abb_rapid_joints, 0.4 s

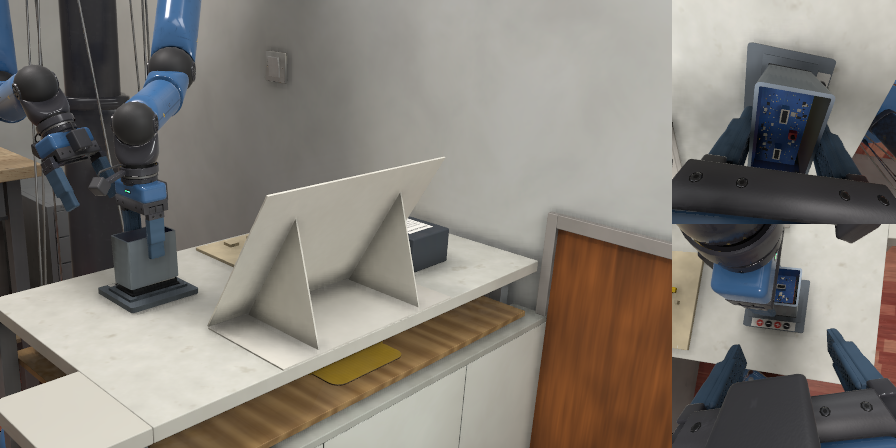R joints -16 1 106 15 -77 -26, 512 -32 174, 39 37 -84, 68 -73 0, 94. L joints -19 29 58 -2 -87 135, 578 52 93, 1 4 -100, -90 -44 -2, 62. Torso joints 825. Base. Camera 1901 -63 562, -90 32 -31, 33 94 4
T_ROB_R: MoveAbsJ [-16.4,1.0,105.6,14.6,-77.1,-26.2], vmax, fine, tool0;
T_ROB_R: g_MoveTo 94.0;
T_ROB_L: MoveAbsJ [-19.1,29.2,57.8,-2.1,-87.3,135.0], vmax, fine, tool0;
T_ROB_L: g_MoveTo 62.4;
Set_torso [824.7];
Set_base [0.0,0.0,0.0];

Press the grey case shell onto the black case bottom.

T_ROB_R: MoveAbsJ [-16.4,0.9,105.7,14.6,-77.1,-26.1], vmax, fine, tool0;
T_ROB_L: MoveAbsJ [-18.1,29.4,57.0,-0.7,-86.9,133.9], vmax, fine, tool0;
T_ROB_L: g_MoveTo 52.5;
Set_base [-0.1,-0.1,0.0];
